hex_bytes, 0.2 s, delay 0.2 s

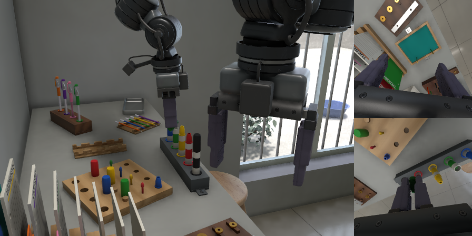R -13 288 772, 7 100 0, -3 0 100, 13. L 102 203 391, 0 100 0, 90 0 -43, 94. Base. Camera 442, 0 34 94, 100 -1 0

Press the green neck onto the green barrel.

8009438147F46467E8FFF800800800800800800000800800800
